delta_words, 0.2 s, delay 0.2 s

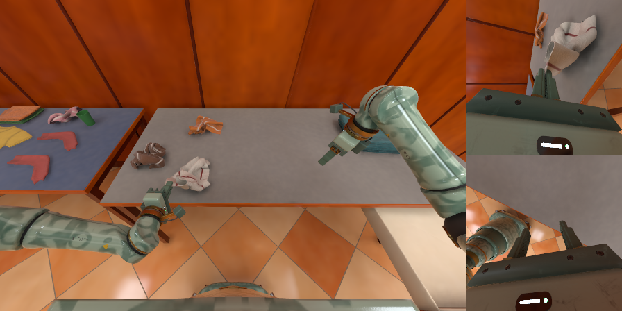R 317 386 345, -11 98 14, 77 0 64, 59. L -233 496 300, 1 30 95, 0 95 -30, 2. Base. Head 0 48. Camera 1390, 0 74 67, 100 0 0

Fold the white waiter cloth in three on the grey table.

R right 0 L right 7 up 55 away 24 tipnear 1 cw 3 close 2 B500500500
